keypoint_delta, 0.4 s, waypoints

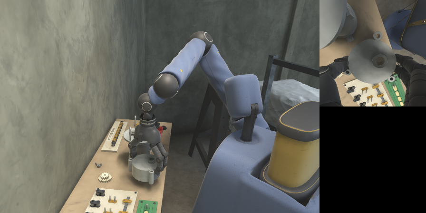R -30 605 868, 0 100 1, 84 0 -55, 107, tips 0 -68 177, 15 62 178, -15 62 178. Base. Camera 695, 1 38 93, 100 -4 0

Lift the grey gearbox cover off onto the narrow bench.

R500539499522499502480499495t500515500i500488500m500488500 B500500500
